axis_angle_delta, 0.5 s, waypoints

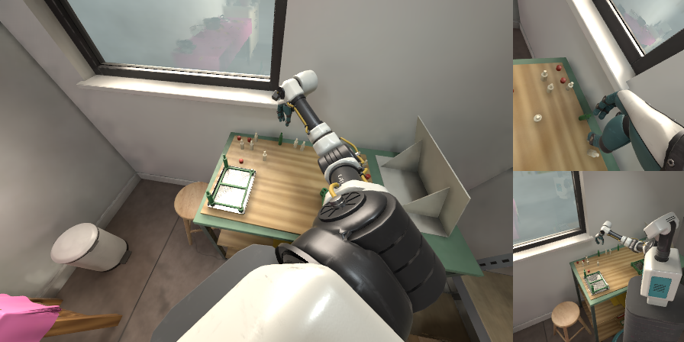R 488 -594 215, -13 0 -99, 94 -32 -12, 33, tips 15 23 124, 24 71 125, 7 71 126, -10 40 66, -21 39 59. Base. Head -40 52. Camera 53 -55 705, 47 -40 -79, -64 -77 0

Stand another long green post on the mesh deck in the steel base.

position: -8.6 -13.1 -6.5; rotation: -0.04 -0.14 -0.99 34.1; gripper: 3.2; thumb: 0.0 0.0 0.0; index: 0.0 0.0 0.0; middle: 0.0 0.0 0.0; ring: 0.0 0.0 0.0; little: 0.0 0.0 0.0
base: 0.0 0.0 0.0
